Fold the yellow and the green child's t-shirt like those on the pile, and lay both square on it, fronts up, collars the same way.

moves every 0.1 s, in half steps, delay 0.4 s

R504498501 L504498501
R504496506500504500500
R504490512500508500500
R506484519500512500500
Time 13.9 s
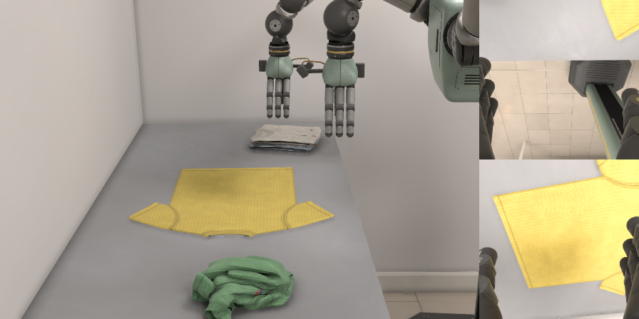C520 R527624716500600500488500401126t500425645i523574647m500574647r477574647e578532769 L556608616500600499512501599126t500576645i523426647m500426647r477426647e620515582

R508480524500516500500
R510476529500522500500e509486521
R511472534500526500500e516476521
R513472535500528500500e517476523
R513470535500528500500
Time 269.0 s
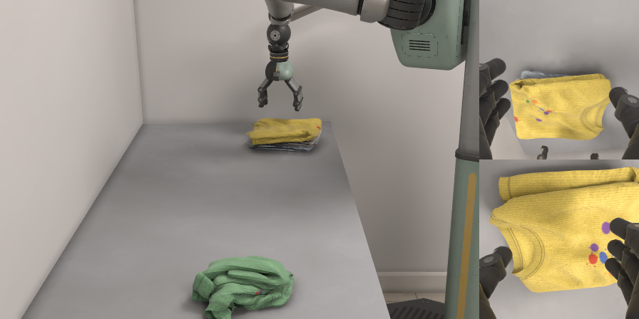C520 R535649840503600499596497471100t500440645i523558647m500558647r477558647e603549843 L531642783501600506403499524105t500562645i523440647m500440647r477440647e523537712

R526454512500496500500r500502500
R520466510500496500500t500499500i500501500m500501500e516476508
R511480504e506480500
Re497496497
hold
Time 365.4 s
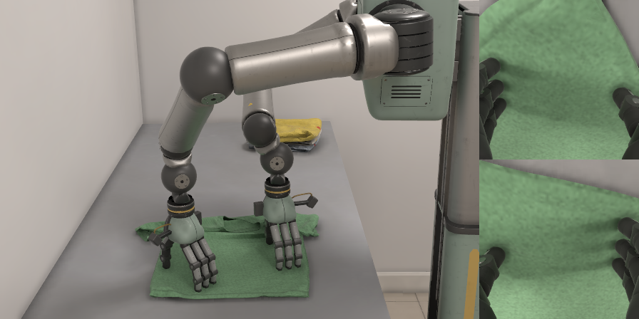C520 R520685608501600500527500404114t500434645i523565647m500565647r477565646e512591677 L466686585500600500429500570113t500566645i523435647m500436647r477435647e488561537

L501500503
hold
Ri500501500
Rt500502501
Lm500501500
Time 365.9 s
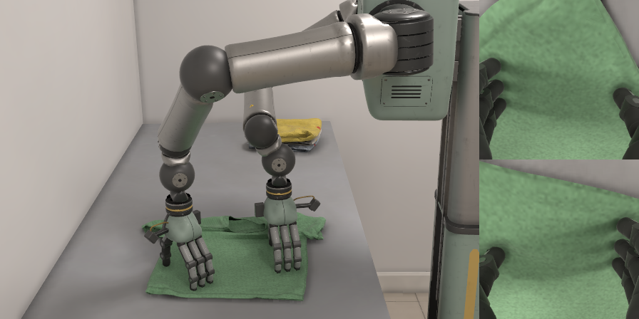C520 R520685606500600500521500402113t500433645i523564647m500564647r477565647e512592675 L465686587501600500434501575113t500566645i523436647m500436647r477435647e488561539

Lt500500501m500500501
R502496501i500501500m500501500 Li500501500m500500501
R502488501502502501500t500501500e488480491
R501476503504504500500t500499500i500501500m500502500r500501500e479460482 Lm500500499
R495460507508506501500m500501500e471438474 Lm500500499
R491448512513508500500t500497500i500501500m500501500r500502500e469424469 Li500500501
R484444520513510500500i500501500m500501500e472416472 Lr500499500
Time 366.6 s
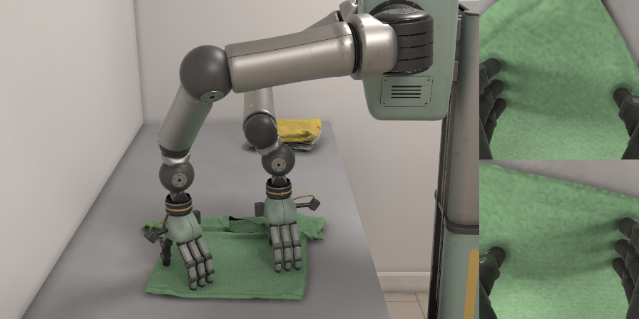C520 R520684606500600500520500402113t500434645i523566647m500565647r477565647e511590674 L465686587501600500433501575114t500567645i523436647m500435647r477435647e488561538

R479444528513510500500t500498500i500501500e476410478 Lr500499500
R472450534515510501500t500498500i500502500m500502500r500501500e482412480 Lr500500501
R466456539515510499500m500501500r500501500e487414482 Lr500501500
R463464542513510499500t500498500i500502500m500502500r500502500e493416491 Li500500499r500501500
R460470545513510500500i500501500m500501500e496426492 Lt500499499e501500503
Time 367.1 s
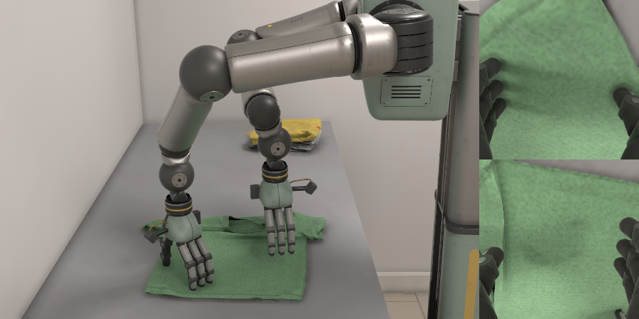C520 R517671610500599510513510401118t500431645i523567647m500567646r477567647e504570668 L465686587500600500433500575114t500567645i523436647m500435646r477435647e488561538

R459476547515510501500t500498500i500501500m500502500r500502500e498440493
R459482547515510501500m500501500e502454488
R457488548515510501500t500498500i500502500m500502500r500502500e501468496
R455492547513510500500t500499500m500501500r500501500e501486503
R455498547513510500500t500498500i500502500m500502500r500502500
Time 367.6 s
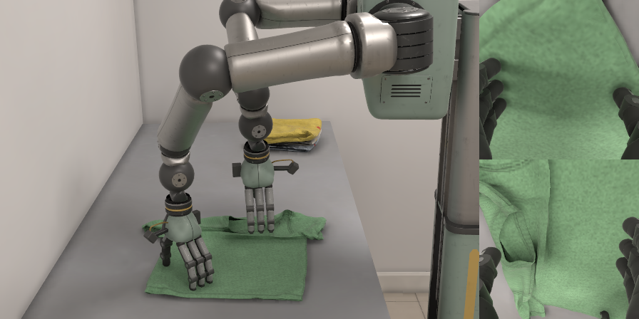C520 R506662622501597523503523403124t500429645i523570646m500570646r477570646e502549664 L465686587500600500433500575113t500566645i523435646m500435646r477435647e488561539

R455504547515510501500t500499500r500501500 Lt500501500
R456510543513510500500t500498500i500501500r500501500 Li500500501m500500501
R461514537512508502500i500501500m500501500r500501500 Lt500501501
R472516530510506502500 L502500501
R480512520506504502500
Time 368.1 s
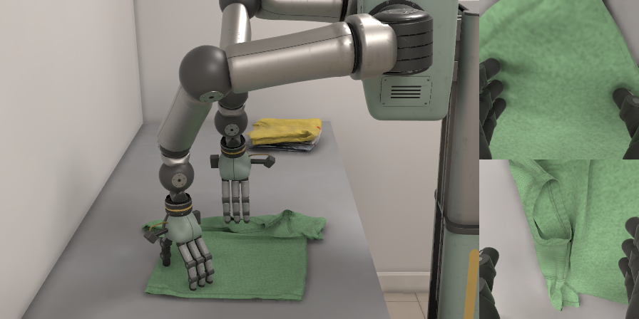C520 R493661636504593535494535407126t500426645i523573646m500573646r477573646e502545664 L465686587501600500433501575113t500566644i523435646m500435646r477435647e488561538

R489506511504502501500
Lt500499500m500501500
hold
hold
R499506502
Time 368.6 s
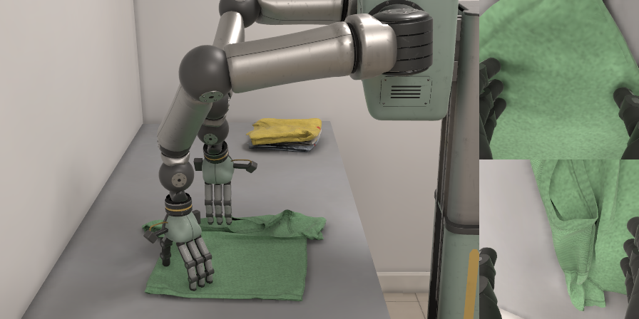C520 R486664643505591542488542410126t500424645i523574646m500574646r477574646e502548662 L465686587501600500433501575114t500567645i523435647m500435647r477435647e488561538

R497516503 Lm500501500
R496524505
R493526506
R493526508 Li500501500
R495528509 Lm500501500
R496526511 Li500501499
